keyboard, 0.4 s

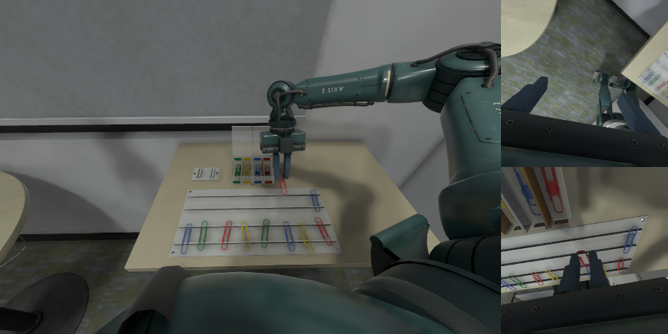R 87 368 351, 5 93 -36, 99 -1 11, 15. L -502 70 102, 0 100 0, 92 0 38, 110. Base. Head -22 44. Camera 444, 0 69 72, 100 0 0

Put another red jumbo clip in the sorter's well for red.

R> a24 r10 w50 i15 e4 j2 x3
